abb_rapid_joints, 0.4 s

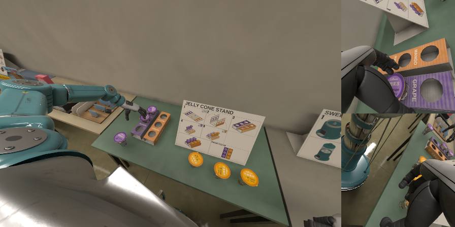R joints 27 77 -31 118 102 -76 -66, 320 -323 234, 2 -14 -99, -12 98 -14, 42, tips 15 8 118, 15 86 118, 6 44 74. L joints 61 80 -88 75 136 -43 -81, 407 498 138, 0 1 -100, -68 73 0, 92, tips 15 7 124, 21 -100 125, 4 -100 125. Torso joints 401. Base. Head 33 45. Camera 108 44 680, 59 38 -71, 54 -84 0
T_ROB_R: MoveAbsJ [26.6,76.9,-31.4,118.0,102.1,-75.9,-66.3], vmax, fine, tool0;
T_ROB_R: g_MoveTo 41.9;
T_ROB_R: Set_thumb [15.0,7.9,117.9];
T_ROB_R: Set_index [15.2,86.1,118.5];
T_ROB_R: Set_middle [6.1,43.6,74.5];
T_ROB_L: MoveAbsJ [60.5,79.8,-88.1,75.1,136.2,-43.3,-81.4], vmax, fine, tool0;
T_ROB_L: g_MoveTo 91.9;
T_ROB_L: Set_thumb [14.8,6.6,124.0];
T_ROB_L: Set_index [21.3,-100.5,125.2];
T_ROB_L: Set_middle [3.8,-100.1,125.2];
Set_torso [400.8];
Set_base [0.0,0.0,0.0];
Set_head [32.5,45.2];

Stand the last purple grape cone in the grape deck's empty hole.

T_ROB_R: Set_thumb [15.0,7.8,117.9];
T_ROB_R: Set_index [15.2,86.0,118.5];
T_ROB_R: Set_middle [6.2,43.6,74.6];
T_ROB_L: MoveAbsJ [51.4,93.7,-90.3,89.7,147.8,-36.1,-94.7], vmax, fine, tool0;
T_ROB_L: g_MoveTo 91.8;
T_ROB_L: Set_thumb [14.9,6.6,124.0];
T_ROB_L: Set_index [20.6,-100.7,125.2];
T_ROB_L: Set_middle [3.8,-100.3,125.2];
Set_base [0.1,0.0,0.0];
